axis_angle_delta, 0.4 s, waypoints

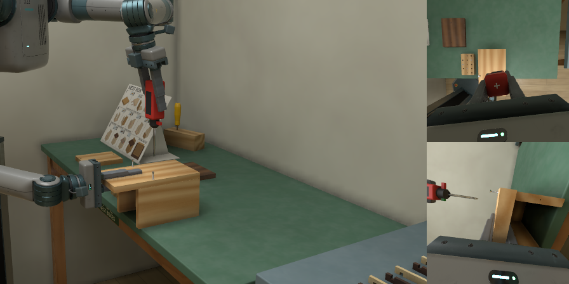R 483 -165 129, 79 62 0, 0 0 -100, 18. L 541 -172 344, 17 17 -97, 72 -70 0, 42. Base. Camera 812 -1563 599, -8 97 -25, 100 9 3

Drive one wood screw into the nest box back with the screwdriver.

right position: 0.0 -0.1 0.1; rotation: 0.61 -0.65 -0.44 1.0; gripper: 0.0
left position: 0.2 -3.5 -2.1; rotation: 0.12 -0.13 -0.98 8.1; gripper: 3.2
base: 0.0 0.0 0.0
